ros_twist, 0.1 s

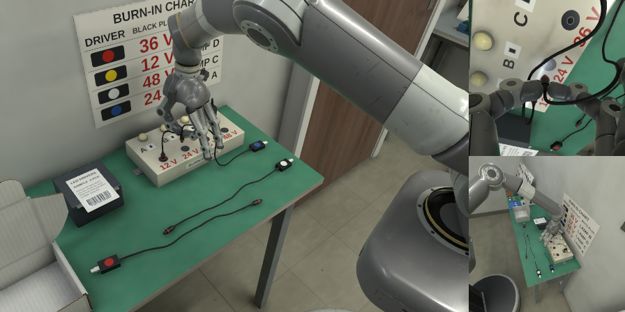R 693 -11 102, -2 10 -99, -99 -16 0, 4, tips 0 -17 159, 30 95 176, 0 11 161, -30 95 177. Base. Camera 137 560 754, 42 -61 -67, -78 -62 8

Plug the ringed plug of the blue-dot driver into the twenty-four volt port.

twist: {linear: {x: -0.006, y: -0.014, z: -0.040}, angular: {x: -0.17, y: 0.02, z: -0.03}}
gripper: {position: 0.000}
thumb: {thumb_x: 0.000, thumb_y: 0.000, thumb_z: 0.000}
index: {index_x: 0.000, index_y: 0.000, index_z: 0.000}
middle: {middle_x: 0.000, middle_y: 0.000, middle_z: 0.000}
ring: {ring_x: 0.000, ring_y: 0.000, ring_z: 0.000}
cmd_vel: {linear: {x: 0.000, y: 0.000}, angular: {z: 0.00}}
